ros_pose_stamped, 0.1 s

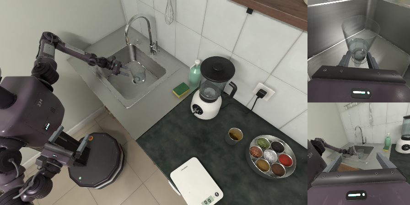R 351 -107 1227, 22 97 -14, 97 -23 -11, 110. L 390 562 829, 85 -2 -53, -2 -100 0, 49. Camera 756 -327 1850, -12 51 -85, 99 7 -10
right_pose: {position: {x: 0.3509, y: -0.1069, z: 1.2269}, orientation: {x: -0.615, y: -0.437, z: -0.488, w: 0.439}}
right_gripper: {position: 0.1100}
left_pose: {position: {x: 0.3896, y: 0.5620, z: 0.8293}, orientation: {x: 0.874, y: -0.007, z: 0.485, w: 0.005}}
left_gripper: {position: 0.0494}

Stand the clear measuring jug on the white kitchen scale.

right_pose: {position: {x: 0.3506, y: -0.1072, z: 1.2269}, orientation: {x: -0.614, y: -0.437, z: -0.489, w: 0.439}}
left_pose: {position: {x: 0.4019, y: 0.5625, z: 0.8134}, orientation: {x: 0.874, y: -0.007, z: 0.485, w: 0.005}}
left_gripper: {position: 0.0479}
